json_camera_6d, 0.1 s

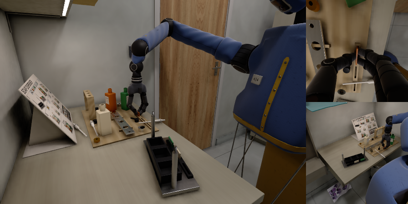R -91 57 974, 0 95 31, 88 -15 45, 0, tips 0 -12 176, 15 9 178, -15 9 177. Base. Camera 401, 0 -95 -31
{"arm": {"position": [-0.091, 0.057, 0.974], "rotation": [-0.474, -0.272, 0.837, 0.881, -0.146, 0.451], "gripper": 0.000, "thumb": [0.000, -0.012, 0.176], "index": [0.015, 0.009, 0.178], "middle": [-0.015, 0.009, 0.177]}, "base": [0.000, 0.000, 0.000]}

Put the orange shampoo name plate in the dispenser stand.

{"arm": {"position": [-0.091, 0.053, 0.973], "rotation": [-0.475, -0.272, 0.837, 0.880, -0.146, 0.452], "gripper": 0.001, "thumb": [0.000, 0.012, 0.162], "index": [0.015, -0.011, 0.168], "middle": [-0.015, -0.010, 0.168]}, "base": [0.000, 0.000, 0.000]}
